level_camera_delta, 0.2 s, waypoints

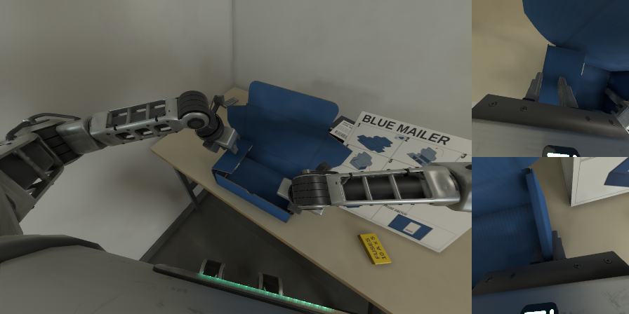R 189 472 208, 22 92 34, 85 -1 -52, 9. L -21 382 341, 31 90 31, 85 -11 -52, 31. Base. Head 12 52. Camera 1293, 0 78 62, 100 0 0

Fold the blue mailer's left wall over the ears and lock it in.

R501514499502500497496 L511509495493500490535 B500500500 E500499
